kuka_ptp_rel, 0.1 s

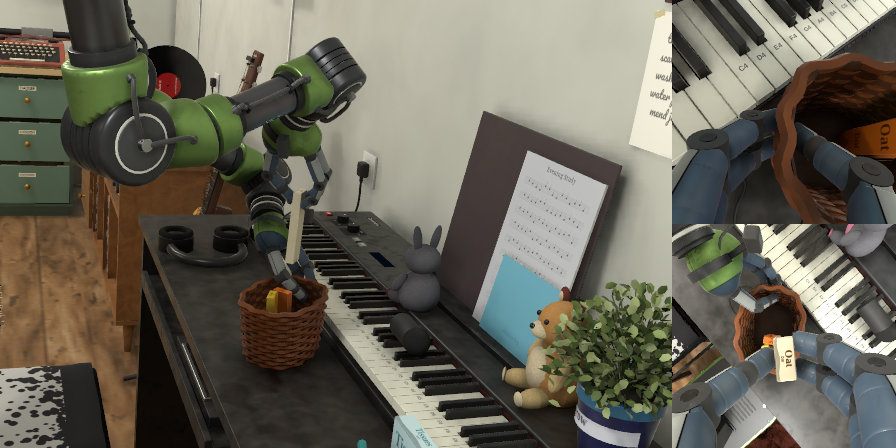R joints -26 6 102 45 -104 65, 456 87 239, 27 30 -92, 81 -58 6, 10, tips 0 -13 145, 12 14 146, -12 13 146. L joints 15 12 52 51 -96 8, 511 181 38, 39 -52 -76, -70 -71 12, 0, tips 0 9 145, 12 -5 147, -12 -6 147. Torso joints 816. Camera 36 -1193 603, 34 90 -29, 94 -33 10

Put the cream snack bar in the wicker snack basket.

R: PTP_REL {A1 -0.55, A2 0.55, A3 -4.69, A4 -0.77, A5 3.12, A6 -2.81}
R: GRIP(0.0)
L: PTP_REL {A1 -0.02, A2 -0.06, A3 0.11, A4 0.01, A5 0.00, A6 0.05}
